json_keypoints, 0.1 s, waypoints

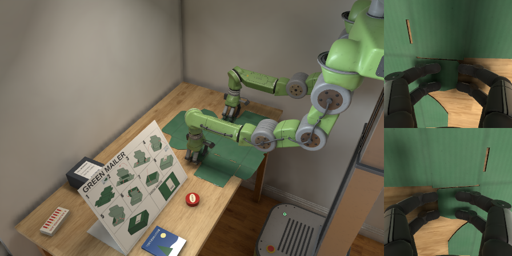R 549 -177 0, 1 12 -99, 3 99 12, 27, tips 18 -23 131, 18 20 130, -18 20 130, -18 -23 131. L 560 176 0, 0 -12 -99, 3 99 -12, 27, tips 18 23 130, 18 -20 131, -18 -20 131, -18 23 131. Base. Camera 46 1112 1042, 39 -67 -63, -87 -49 -1
{"right": {"points": [547.7, -191.1, 119.7, 547.8, -200.4, -2.2, 549.4, -154.1, 3.2], "thumb": [18.4, -23.0, 130.9], "index": [18.4, 19.7, 130.5], "middle": [-18.4, 19.7, 130.5], "ring": [-18.4, -22.8, 130.9]}, "left": {"points": [559.9, 189.5, 119.3, 560.7, 198.8, -2.6, 559.2, 152.2, 2.9], "thumb": [18.4, 23.0, 130.5], "index": [18.4, -19.9, 130.7], "middle": [-18.4, -20.0, 130.7], "ring": [-18.4, 22.8, 130.6]}, "base": [0.0, 0.0, 0.000]}

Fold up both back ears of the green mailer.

{"right": {"points": [547.9, -184.5, 116.3, 547.6, -185.8, -4.8, 548.7, -153.2, -0.7], "thumb": [18.4, -19.5, 130.7], "index": [18.4, 19.3, 130.5], "middle": [-18.4, 19.3, 130.5], "ring": [-18.4, -19.4, 130.5]}, "left": {"points": [559.4, 182.4, 116.2, 559.1, 184.1, -5.0, 558.0, 150.6, -0.8], "thumb": [18.4, 19.3, 129.9], "index": [18.4, -16.9, 129.7], "middle": [-18.4, -17.0, 129.7], "ring": [-18.4, 19.6, 130.7]}, "base": [0.3, -0.2, 0.000]}
